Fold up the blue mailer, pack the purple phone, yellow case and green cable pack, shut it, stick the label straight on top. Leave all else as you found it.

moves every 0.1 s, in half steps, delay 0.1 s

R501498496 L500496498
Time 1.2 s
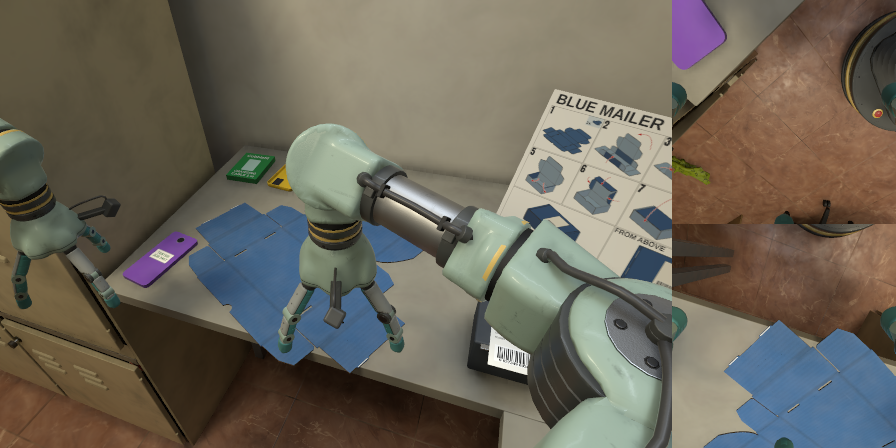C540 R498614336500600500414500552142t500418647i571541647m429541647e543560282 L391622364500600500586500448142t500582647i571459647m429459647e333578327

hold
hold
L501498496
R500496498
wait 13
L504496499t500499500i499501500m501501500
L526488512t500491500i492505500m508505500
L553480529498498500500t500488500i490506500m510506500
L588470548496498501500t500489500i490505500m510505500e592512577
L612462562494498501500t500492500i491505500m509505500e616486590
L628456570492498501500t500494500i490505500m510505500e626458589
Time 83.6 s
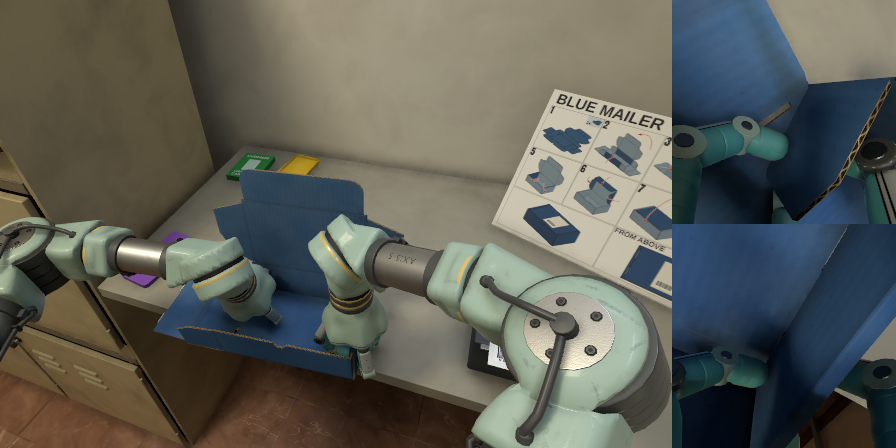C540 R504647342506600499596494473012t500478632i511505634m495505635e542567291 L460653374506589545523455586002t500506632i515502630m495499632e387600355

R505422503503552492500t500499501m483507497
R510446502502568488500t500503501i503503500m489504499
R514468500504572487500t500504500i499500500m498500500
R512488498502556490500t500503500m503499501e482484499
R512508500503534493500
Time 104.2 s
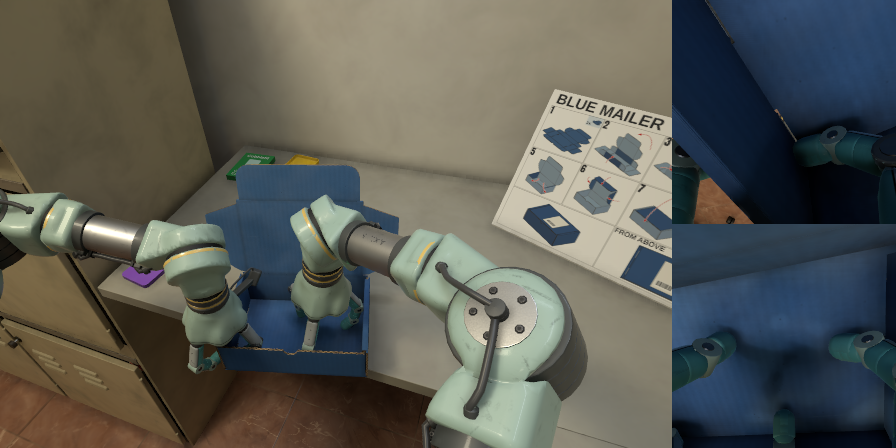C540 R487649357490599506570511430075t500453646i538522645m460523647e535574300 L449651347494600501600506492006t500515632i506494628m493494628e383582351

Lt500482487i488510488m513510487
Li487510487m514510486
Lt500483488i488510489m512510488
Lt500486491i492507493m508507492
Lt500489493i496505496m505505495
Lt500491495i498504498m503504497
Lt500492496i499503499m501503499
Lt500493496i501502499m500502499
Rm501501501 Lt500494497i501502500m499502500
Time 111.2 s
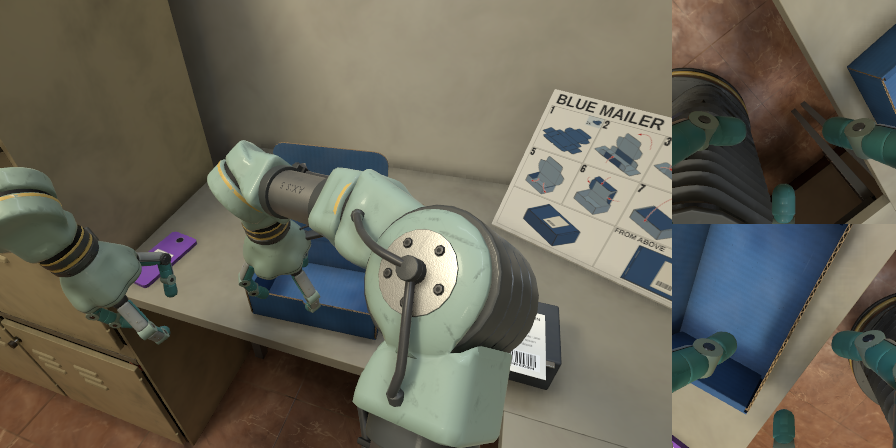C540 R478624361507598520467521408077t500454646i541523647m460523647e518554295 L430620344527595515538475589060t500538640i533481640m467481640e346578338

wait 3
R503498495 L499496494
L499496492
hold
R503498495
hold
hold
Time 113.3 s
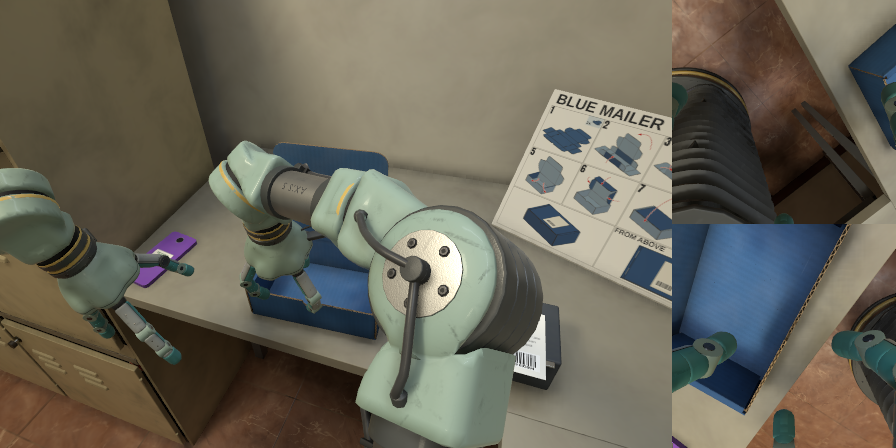C540 R478624360507598520467521408077t500454646i541523647m460523647e519553295 L430619343527595515538475589142t500583647i571459647m429459647e346578338

L493506519494484501500t500487500i490506500m510506500
L482514543488466502500t500488500i490506500m510506500
L468526573480446503500t500491499i491505499m509505499
L458532597476430504500t500501501i497502501m503502501
L452538610477420505500t500489502i483510502m517510502
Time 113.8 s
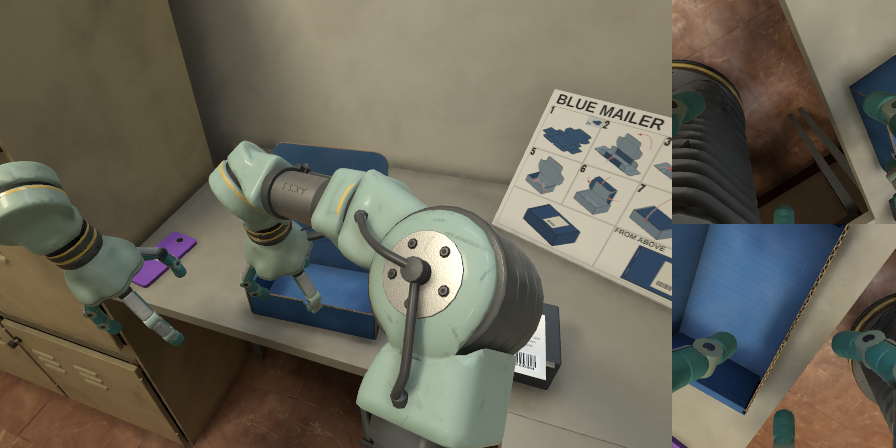C540 R478624360507598520467521408077t500454646i541523647m460523647e519553295 L426622351523596513519483597119t500568647i558466647m442466647e344581339

L450540616477416505500t500501500i499501500m501501500
L451540618479414507500t500500499
L451540620479414509500t500498499i497501499m503501499
L451542620483414511500t500499499i503498499m497498499
L451542620486414512500
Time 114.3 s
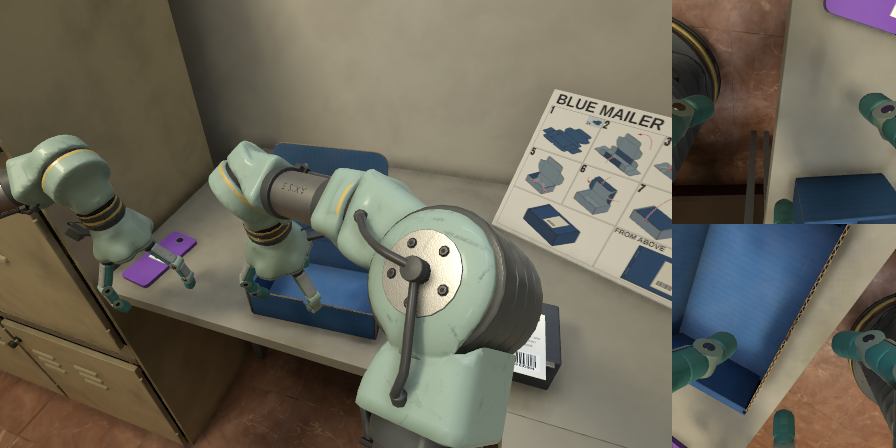C540 R478624360507598520467521408077t500454646i541523647m460523647e519553295 L416631376513599506460500592108t500564647i552470647m448470647e347585342

L449542621488416512500
L450538616490420514500
L458532599492432511500
L469524575496448511500
L482512543499468506500
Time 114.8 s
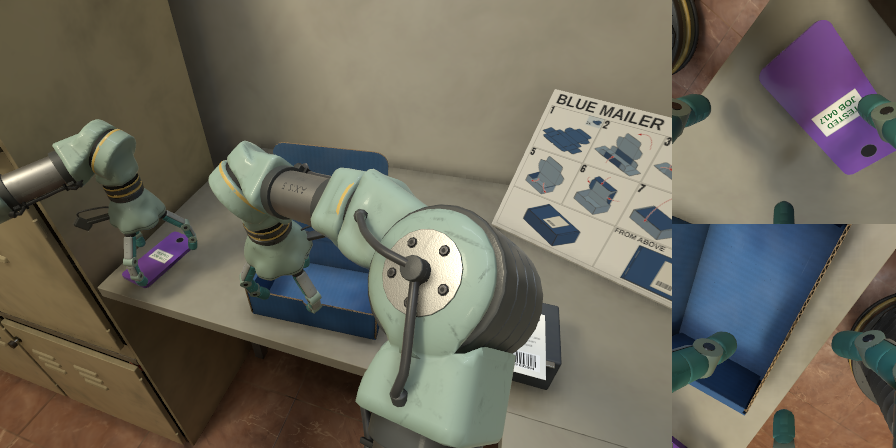C540 R478624360507598520467521408077t500454646i541523647m460523647e519553295 L405641400502600500416502555115t500566646i557467647m444467647e358588348

L492504517
hold
hold
hold
hold
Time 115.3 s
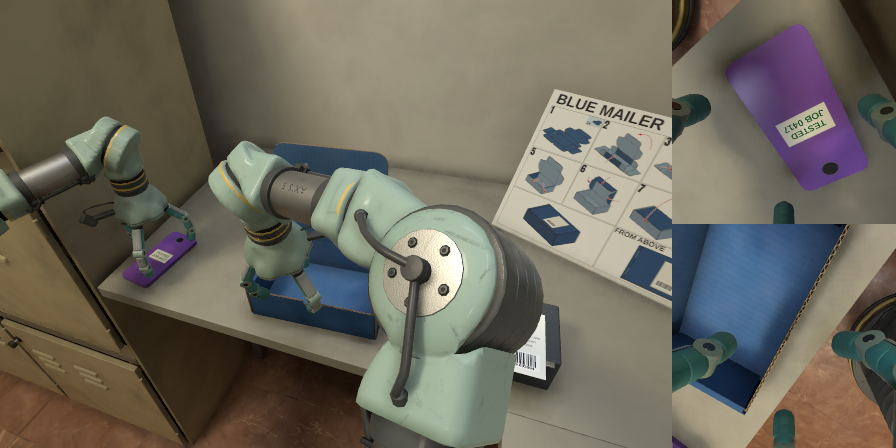C540 R478624360507598520467521408077t500454646i541523647m460523647e519553295 L403642404500600500411500546115t500566646i557467647m443467647e360588348

L500512500
L500526500
L500536500
L500536500
L500534498
L502530498
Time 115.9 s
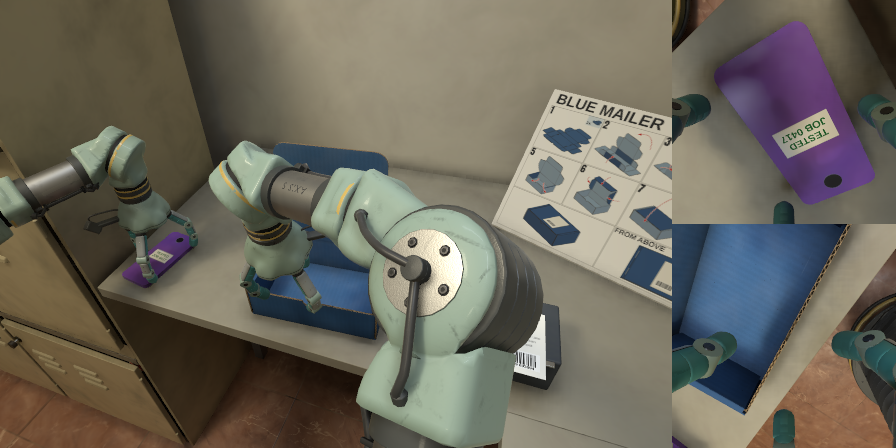C540 R478624360507598520467521408077t500454646i541523647m460523647e519553295 L403648405500600500411500546115t500566646i557467647m443467647e359592349

L502520498
L502510498
Lt500493500i495502500m504503500
hold
Lt500495500i495502500m505503500
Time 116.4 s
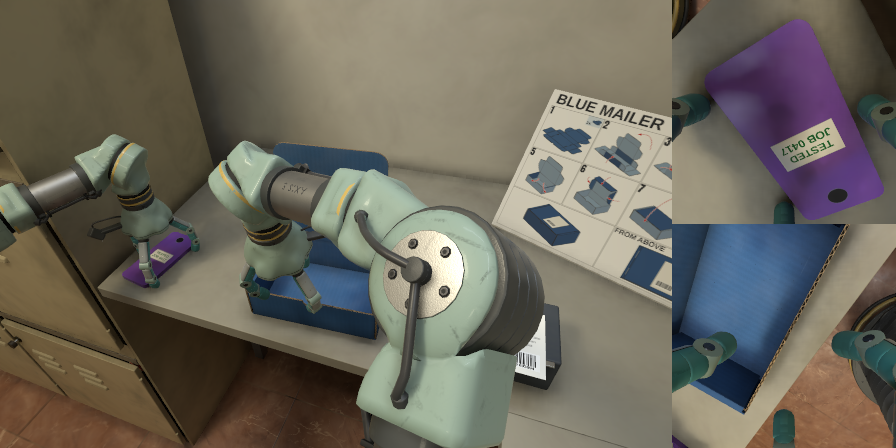C540 R478624360507598520467522408077t500454646i541523647m460523647e519553295 L403650405501600500411501546114t500564646i557468646m443468646e359594349

Li494503500m506503500
Li493503501
Lt500502500i493503501m506503501
Li493504501m507503501
hold
Li493503501m506503501
Li493503501m506503501
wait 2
Lt500496501
Lt500490501i486507501m513507501
Lt500484500i479512500m520511499
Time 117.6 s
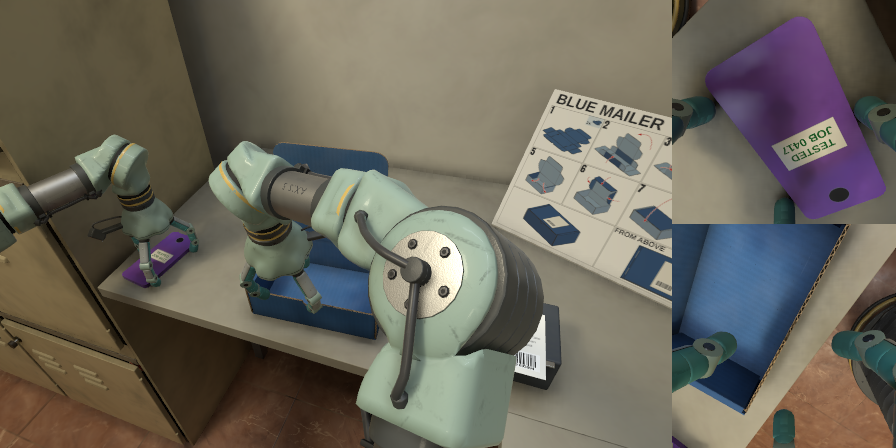C540 R478624360507598520467521408077t500454646i541523647m460523647e519553295 L403650405501600500411501546106t500562647i553470646m448470646e359594349

Lt500483499i478513499m521512498
Lt500483499i481511499m519512498
Lt500481498i482512498m514512498
Lt500482499i483512498m515512498
hold
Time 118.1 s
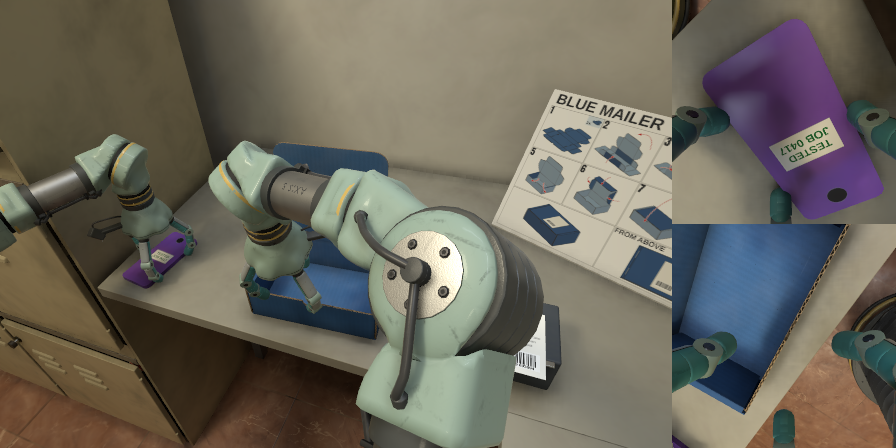C540 R478624360507598520467521408077t500454646i541523647m460523647e518553295 L403650405501600500411501546087t500557647i541473646m461473646e359594349

hold
L500508498
L500506498t500484499i486511498m512511498
L500504498
L500502498i487510498
Li488510499m511511498
Lt500485499
L500500498i490510499
L500496498
L500494498
L500488498
L499476496i491511499m509512499
L501460496
